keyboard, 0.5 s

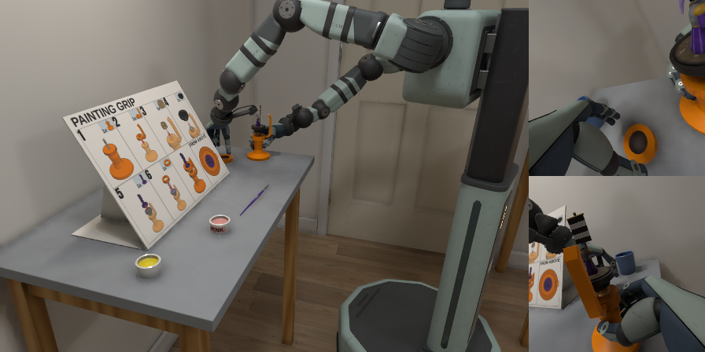R -17 416 1222, -34 42 -84, -93 -4 36, 25, tips 13 21 104, 18 58 105, 3 57 105, -10 56 102. L -132 412 1185, 9 100 4, 56 -1 -83, 70, tips 12 2 104, 20 -81 106, 5 -80 105, -8 -34 55. Base. Camera 1258, 0 40 92, 100 0 0

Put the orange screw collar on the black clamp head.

R> x15 L> d1 f6 w2 x1
